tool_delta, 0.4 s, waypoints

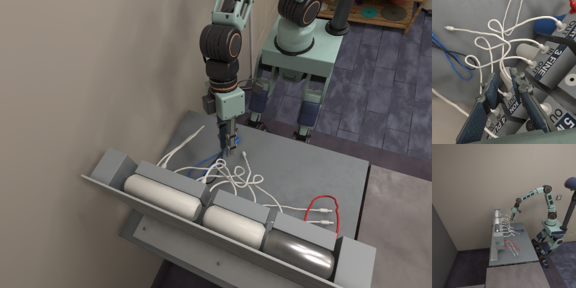R -55 627 333, -5 94 -35, 47 -28 -84, 26. Base. Camera 948, -12 87 47, 99 14 0

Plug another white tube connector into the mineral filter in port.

R541467519499508551500 B500500500
